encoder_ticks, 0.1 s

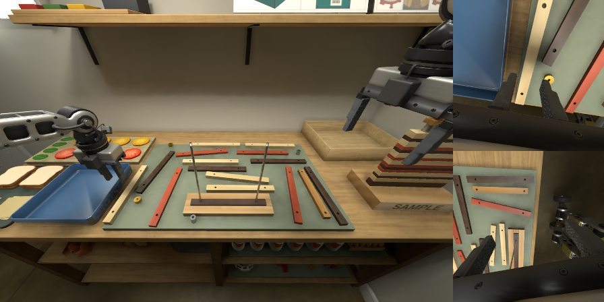R joints 128 64 -103 107 -67 105 -61, 380 -300 335, 0 0 -100, -96 -27 0, 110. L joints 103 60 -115 87 -83 76 22, 476 375 122, 0 0 -100, -3 -100 0, 38. Torso joints 465. Base. Head 0 38. Camera 127 0 502, 79 0 -61, 0 -100 0
3510,2771,874,3263,1283,3247,1349,110,3216,2733,738,3034,1105,2916,2301,38,465,0,0,2048,2049,2477

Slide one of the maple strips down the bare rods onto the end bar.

3509,2770,874,3262,1282,3247,1349,110,3185,2735,732,3036,1091,2882,2304,38,465,0,0,2048,2049,2477
